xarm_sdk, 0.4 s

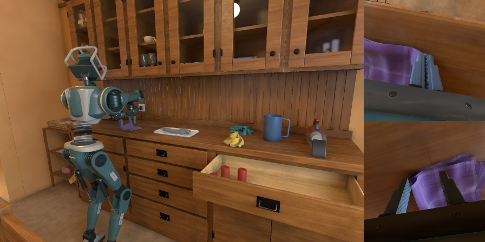R 511 72 230, 0 -9 -100, -5 -100 9, 50. L 380 85 217, -1 -14 -99, 6 99 -14, 2. Base. Camera -851 -1266 599, 85 50 -20, 50 -87 -3
right.set_servo_cartesian([511.2, 72.0, 230.4, 174.9, -0.1, -2.6])
right.set_gripper_position(384)
left.set_servo_cartesian([380.0, 85.1, 217.2, -171.8, 0.0, 176.5])
left.set_gripper_position(19)
base.move(0.0, 0.0, 0.0)

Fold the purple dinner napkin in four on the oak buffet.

right.set_servo_cartesian([513.4, 66.3, 260.4, 180.0, 0.2, -1.6])
right.set_gripper_position(416)
left.set_servo_cartesian([380.0, 85.2, 217.2, -171.8, 0.0, 176.5])
left.set_gripper_position(0)
